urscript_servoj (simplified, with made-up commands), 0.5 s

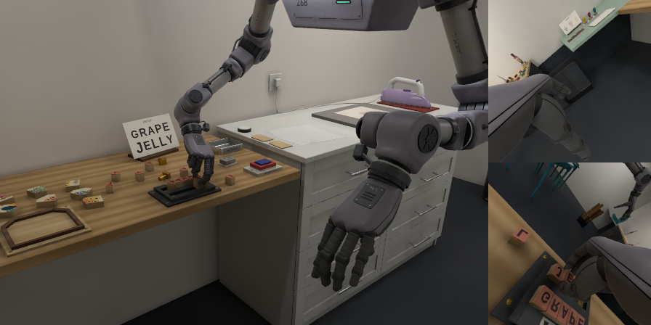R joints -37 41 107 78 -55 -107, 200 -353 47, 24 1 -97, -5 100 -1, 21, tips 15 28 124, 22 64 125, 5 64 125, -12 42 56, -28 39 51. L joints -26 17 125 9 -61 11, 346 327 166, 0 0 -100, -100 0 0, 96, tips 15 12 123, 26 -105 124, 5 -106 125, -16 -106 122, -40 -102 103. Torso joints 647. Base. Camera 829 673 544, -58 -74 -35, -79 61 1
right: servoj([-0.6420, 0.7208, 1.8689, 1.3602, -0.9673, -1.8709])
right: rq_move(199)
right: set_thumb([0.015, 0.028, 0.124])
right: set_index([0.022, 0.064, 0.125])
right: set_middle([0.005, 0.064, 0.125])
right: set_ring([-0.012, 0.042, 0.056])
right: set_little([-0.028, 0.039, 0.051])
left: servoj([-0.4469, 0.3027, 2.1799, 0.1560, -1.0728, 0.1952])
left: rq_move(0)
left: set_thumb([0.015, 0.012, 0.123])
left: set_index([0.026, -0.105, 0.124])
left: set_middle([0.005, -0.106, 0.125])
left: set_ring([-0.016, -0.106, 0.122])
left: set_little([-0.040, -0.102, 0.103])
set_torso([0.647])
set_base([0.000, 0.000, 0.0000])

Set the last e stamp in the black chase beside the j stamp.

right: servoj([-0.6285, 0.6939, 1.8430, 1.3483, -0.9793, -1.8920])
right: rq_move(239)
right: set_thumb([0.016, 0.044, 0.120])
right: set_index([0.021, 0.056, 0.122])
right: set_middle([0.005, 0.056, 0.122])
right: set_little([-0.027, 0.039, 0.052])
left: servoj([-0.4478, 0.3034, 2.1802, 0.1566, -1.0724, 0.1958])
set_base([0.000, 0.000, -0.0003])
